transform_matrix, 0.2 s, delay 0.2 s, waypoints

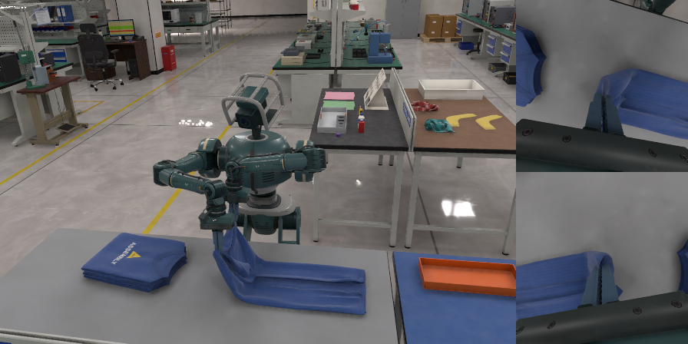R 562 -41 1010, 25 5 -97, 0 -100 -6, 3. L 353 -38 1011, 14 -5 -99, -1 100 -5, 4. Base. Camera 1802 371 1875, -89 -19 -41, -19 98 -4
right matrix: 0.969 -0.001 0.248 0.562 -0.014 -0.998 0.054 -0.041 0.248 -0.056 -0.967 1.010; gripper: 0.003
left matrix: -0.990 -0.011 0.139 0.353 -0.018 0.999 -0.047 -0.038 -0.138 -0.049 -0.989 1.011; gripper: 0.004
base: 0.000 0.000 0.000

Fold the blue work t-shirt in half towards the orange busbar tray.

right matrix: 0.968 -0.001 0.252 0.561 -0.015 -0.998 0.055 0.001 0.251 -0.057 -0.966 1.047; gripper: 0.006
left matrix: -0.990 -0.011 0.139 0.350 -0.018 0.999 -0.048 0.012 -0.138 -0.050 -0.989 1.049; gripper: 0.006
